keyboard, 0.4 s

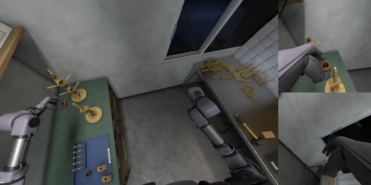R 371 614 281, 34 90 26, -27 -18 95, 43, tips 15 18 124, 23 76 125, 5 76 125, -11 40 66, -27 38 59. L -506 589 206, 41 89 21, 45 1 -89, 26, tips 15 -25 124, 22 -66 125, 5 -66 125, -12 -43 55, -28 -40 51. Base. Camera 985, 0 90 44, 100 0 0

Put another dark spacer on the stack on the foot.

L> d27 f2 w14 j1 x15
